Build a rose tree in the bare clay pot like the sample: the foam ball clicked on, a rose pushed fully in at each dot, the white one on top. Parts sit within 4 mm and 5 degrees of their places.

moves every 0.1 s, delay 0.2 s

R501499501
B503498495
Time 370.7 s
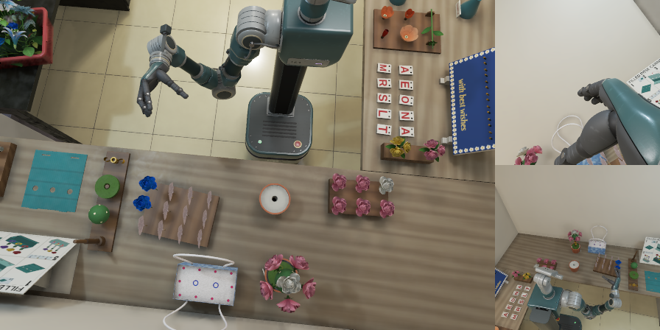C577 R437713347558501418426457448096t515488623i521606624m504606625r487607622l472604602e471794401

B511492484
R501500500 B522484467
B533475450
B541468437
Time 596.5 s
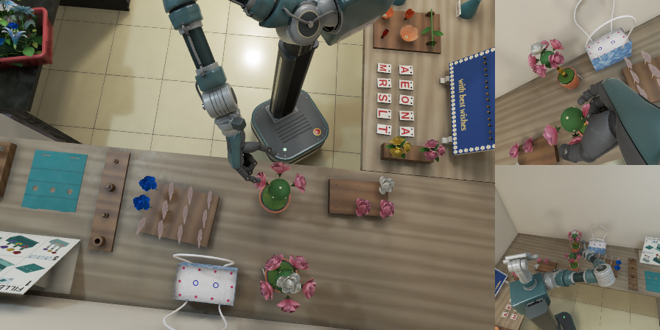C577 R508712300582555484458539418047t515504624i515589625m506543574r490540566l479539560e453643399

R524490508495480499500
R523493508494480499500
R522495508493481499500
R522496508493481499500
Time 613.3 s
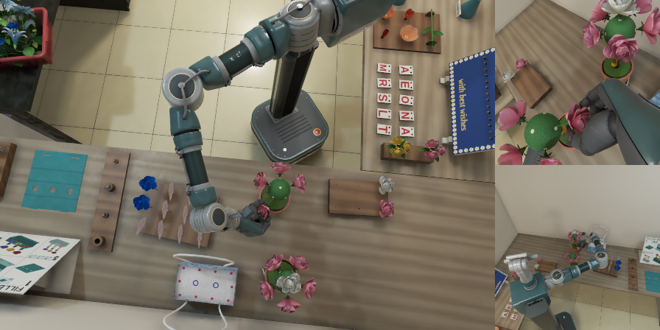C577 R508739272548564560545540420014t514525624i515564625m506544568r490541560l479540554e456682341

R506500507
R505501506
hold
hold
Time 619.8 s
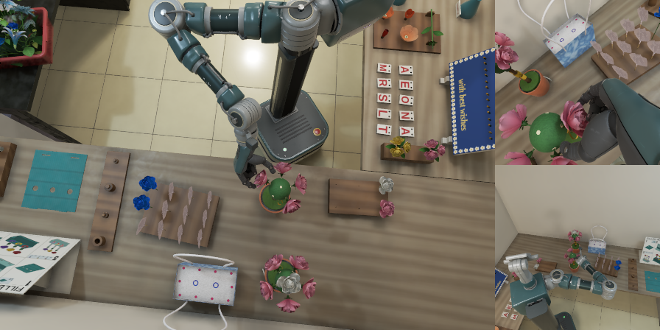C577 R505740296565563459426542448042t515508624i515585626m506544574r490540566l478539559e444687395

R486493512
R489494508
R495497504
hold
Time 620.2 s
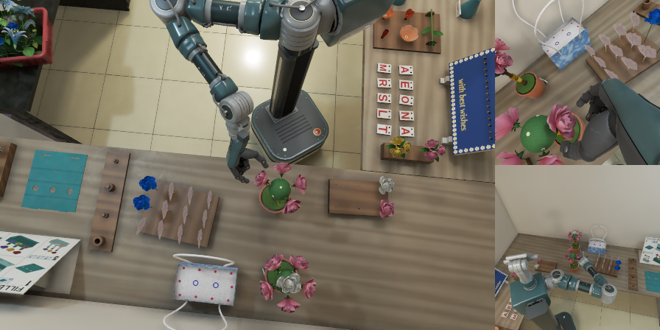C577 R499737300565563459426542448041t515509624i515585626m506544574r490540566l478539559e446683404

hold
hold
hold
R502501500
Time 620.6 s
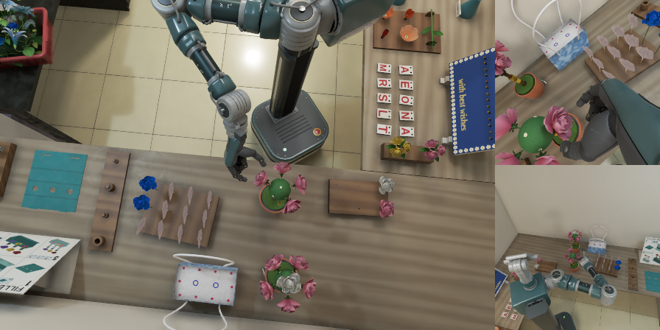C577 R499737300565563459426542447041t515509624i515585626m506544574r490540566l478539559e446683405

R503501499
hold
hold
hold
R503489497500498501500t500497500i500503499
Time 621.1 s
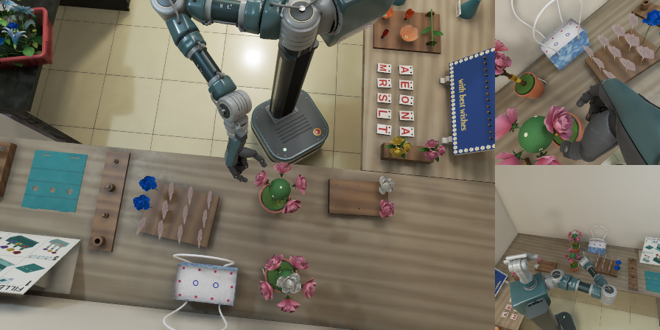C577 R499737300565563459426542448041t515509624i515585626m506544574r490540566l478539559e446683404

R506477494500495502500t500496500i500504499
R510465489501491504500
R514459485502488505500i500502500
R518460482501484506500e496492472
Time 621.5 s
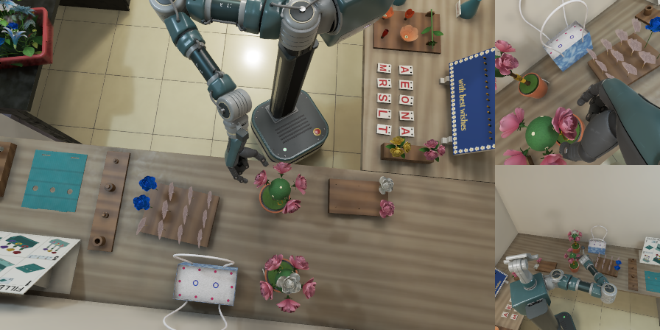C577 R501727297566566465429540442046t515505624i515589625m506544574r490540566l478539559e445679401

R520466481500482507500e497501467
R521474481500481507500
R522481481500481507500
R523489482500481506500
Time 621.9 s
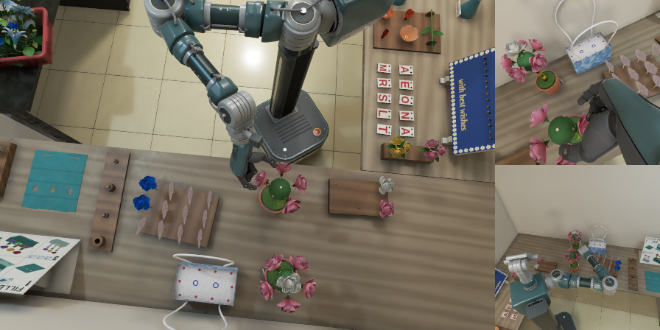C577 R507716291566572480440535428047t515505624i515589625m506544574r490540566l478539559e444677388

R523493483499481507500
R523497484498481507500
R524501485498481507500
R524504485498481506500
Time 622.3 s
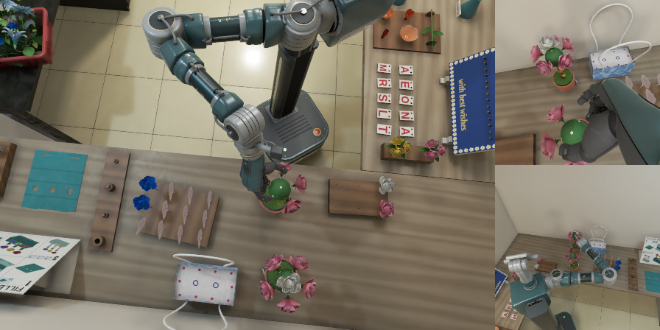C577 R516713285562579496458529414047t515505624i515589625m506544574r490540566l478539559e445677373

R525506485498481506500
R526509485497481506500
R526511486497481507500
R526513487496482507500
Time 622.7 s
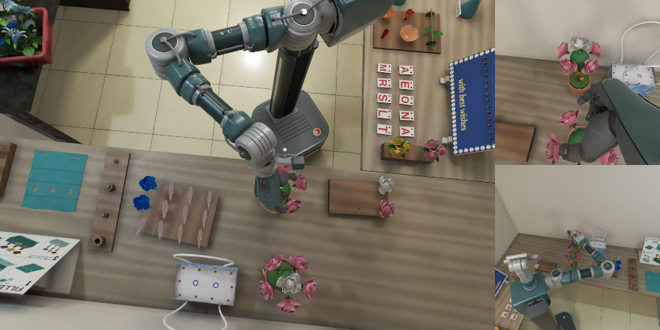C577 R527716278552584511484523404047t515505624i515589625m506544574r490540566l478539559e448678359

R527513488496482506500
R528515488496481506500
R529516488495481506500
R529517489495482506500
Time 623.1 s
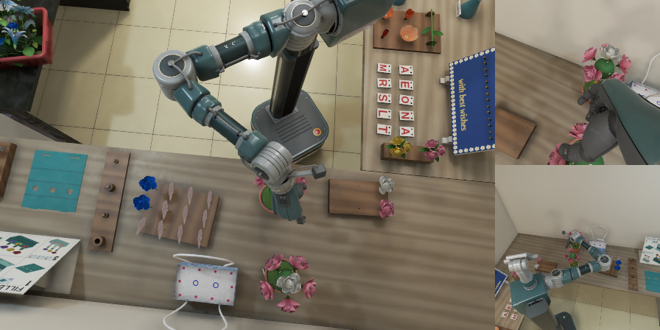C577 R537722272540590519508518402047t515505624i515589625m506544574r490540566l478539559e453679346

R529518490495482506500
R530519491494482506500
R531520491493481505500
R532521492493482505500
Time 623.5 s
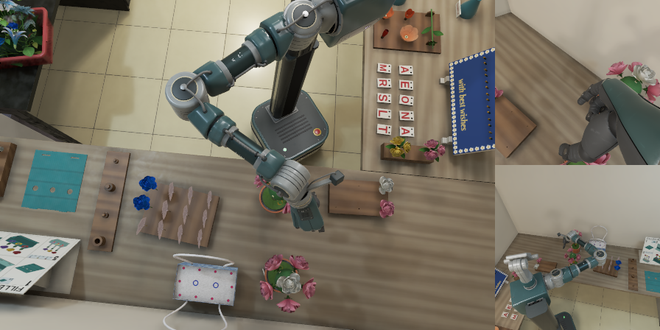C577 R547729268529593521528513405047t515505624i515589625m506544574r490540566l478539559e461683334

R532521492493482505500
R533521493493482505500e526507475
R534522493493482505500
R535522494492482505500
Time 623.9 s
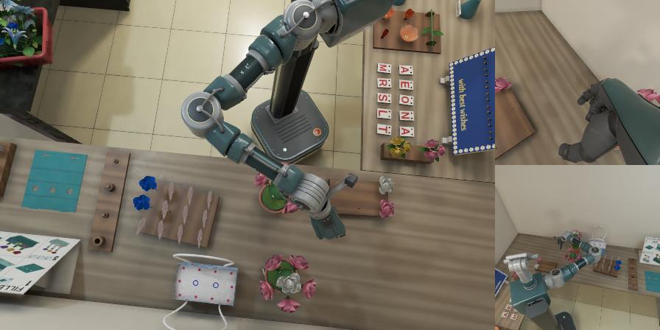C577 R559738264516597519551508414047t515505624i515589625m506544574r490540566l478539559e471686323

R535523495492482505500
R535522496492482504500
R536522496491482504500
R537523497491483504500
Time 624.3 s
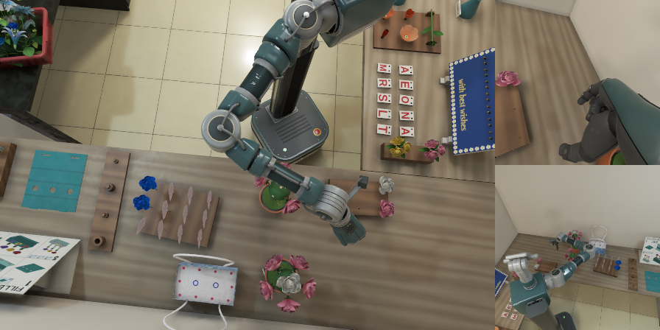C577 R573747261506599511571504430047t515505624i515589625m506544574r490540566l478539559e482690315

R538523498491483504500
R538523499490483504500e533510486
R539522499490482503500
R540522500490482503500
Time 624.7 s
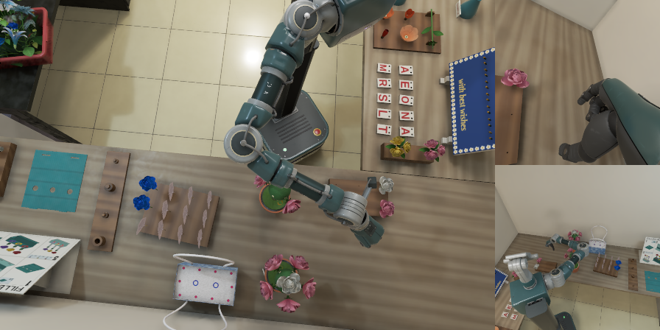C577 R588757259498600499586501449047t515505624i515589625m506544574r490540566l478539559e495695308

R540523502490483503500
R541523503489483503500
R540521504489483503500
R538520505490485502500
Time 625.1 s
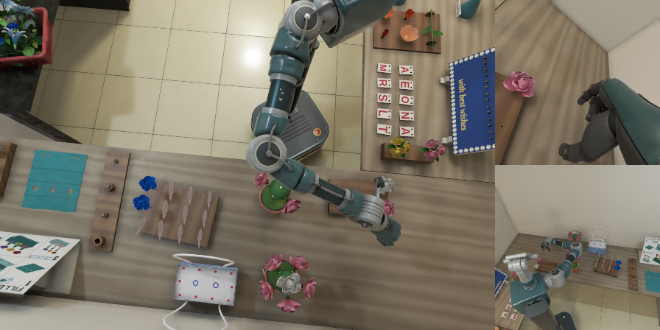C577 R604766258496599485596499471047t515505624i515589625m506544574r490540566l478539559e510700305

R534517505491487501500
R525512504493490501500e525506499
R516508504495493501500
R508503503
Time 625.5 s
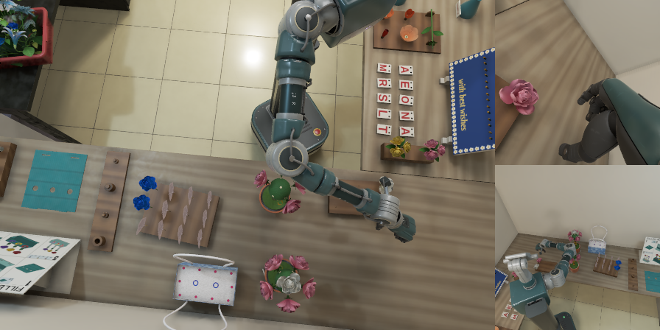C577 R619774258497596471600500491047t515505624i515589625m506544574r490540566l478539559e522705304

R503501502499499500500
hold
hold
hold
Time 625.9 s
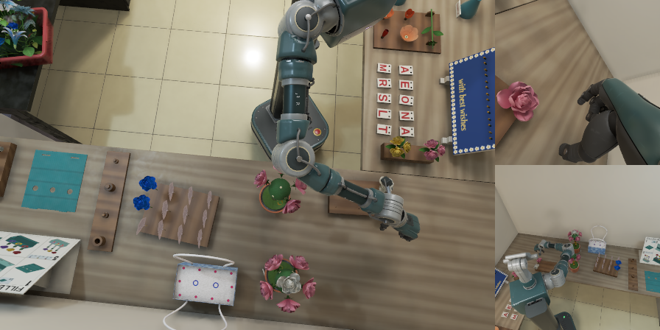C577 R620775258498595470600500493047t515505624i515589625m506544574r490540566l478539559e524705304

hold
R500499503
R499498503
hold
R499499502
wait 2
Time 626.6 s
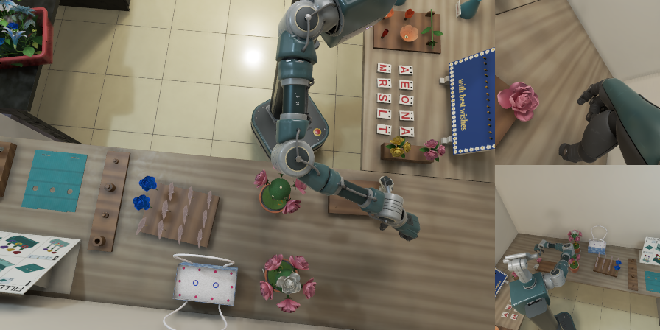C577 R620774259498595470600500493047t515505624i515589625m506544574r490540566l478539559e524705304

hold
Re502496499
Re503489497
Re506482495
Re507479495
Re507478496
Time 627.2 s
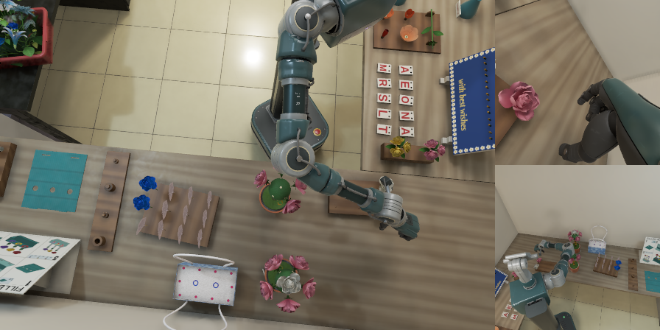C577 R619775259498595470600500493047t515505624i515589625m506544574r490540566l478539559e525701303

Re510479496
Re510480497
R500498501
hold
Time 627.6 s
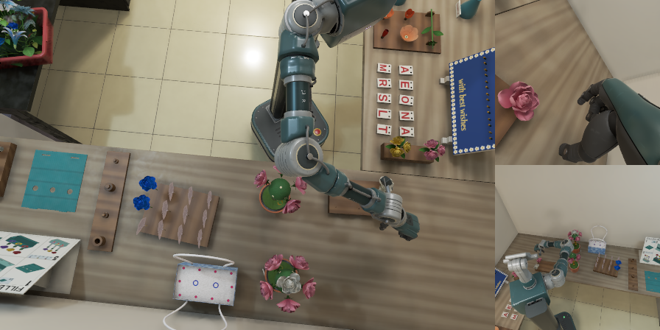C577 R620775259498595470600500493047t515505624i515589625m506544574r490540566l478539559e528692301

hold
hold
R500505509t500503500i500497500
R501510517t500507501i500493501m500500499r500500499l501501499
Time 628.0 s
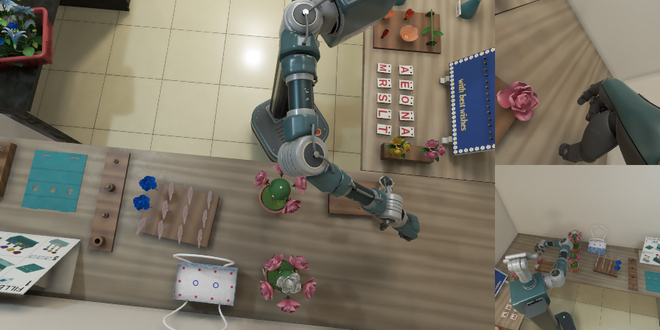C577 R620774259498595470600500493047t515505624i515589625m506544574r490540566l478539559e529691301

R502517526t500503500i500497500m500500501r500499500l500501500
R502520530499499500500r500499500
R502522532r500500501l500500501
R502521529t500499500
